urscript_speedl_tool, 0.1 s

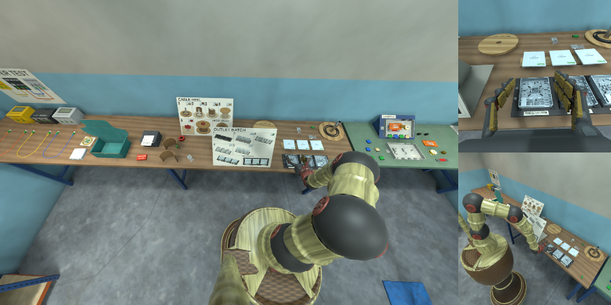R 467 960 512, 4 54 84, 100 0 -4, 92. Base. Camera 1883, 0 87 50, 100 0 0

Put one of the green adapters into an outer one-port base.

speedl(in_tool([0.138, -0.065, -0.099, 0.28, -0.12, -0.18]), a=5)
rq_move(155)
set_base([0.000, 0.000, 0.00])
